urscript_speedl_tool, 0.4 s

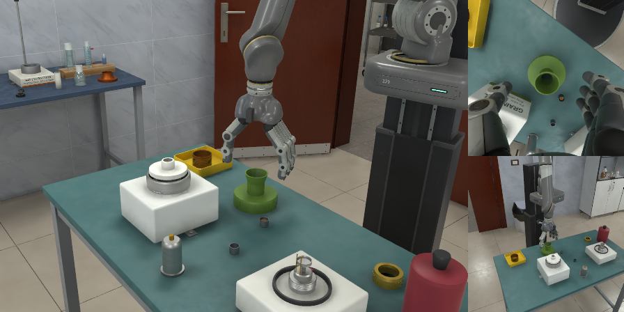R 67 507 1141, 0 100 0, 92 0 -40, 134, tips 0 -79 176, 30 78 178, 0 78 178, -30 78 178. Camera 627, 1 40 92, 100 -2 0

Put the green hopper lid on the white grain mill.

speedl(in_tool([-0.002, 0.003, 0.127, 0.00, 0.00, 0.00]), a=5)
rq_move(49)
set_thumb([0.000, 0.008, -0.001])
set_index([0.000, -0.013, 0.001])
set_middle([0.000, -0.012, 0.000])
set_ring([0.000, -0.010, 0.000])
